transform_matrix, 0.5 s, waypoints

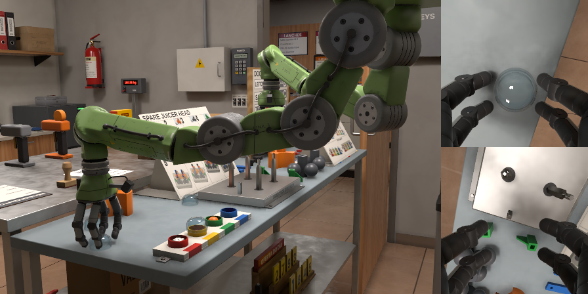R 500 -425 1046, 0 0 -100, 94 34 0, 53, tips 18 -35 147, 18 35 147, -18 35 146, -18 -35 146. L 621 299 884, 0 0 -100, -18 98 0, 47, tips 18 31 147, 18 -32 147, -18 -32 147, -18 32 147. Base. Camera -114 1048 1241, 48 -86 -15, -88 -48 -2
right matrix: -0.343 0.940 -0.001 0.500 0.940 0.343 0.001 -0.425 0.001 -0.001 -1.000 1.046; gripper: 0.053; thumb: 0.018 -0.035 0.147; index: 0.018 0.035 0.147; middle: -0.018 0.035 0.146; ring: -0.018 -0.035 0.146
left matrix: -0.984 -0.176 -0.005 0.621 -0.176 0.984 0.000 0.299 0.005 0.001 -1.000 0.884; gripper: 0.047; thumb: 0.018 0.031 0.147; index: 0.018 -0.032 0.147; middle: -0.018 -0.032 0.147; ring: -0.018 0.032 0.147
base: 0.000 0.000 0.000

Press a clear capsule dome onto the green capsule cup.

right matrix: -0.345 0.939 -0.004 0.500 0.939 0.345 -0.001 -0.425 0.000 -0.004 -1.000 1.046; thumb: 0.018 -0.035 0.146
left matrix: -0.985 -0.170 -0.003 0.621 -0.170 0.985 -0.006 0.299 0.004 -0.006 -1.000 0.878; gripper: 0.016; thumb: 0.018 0.014 0.143; index: 0.018 -0.011 0.142; middle: -0.018 -0.011 0.142; ring: -0.018 0.011 0.142
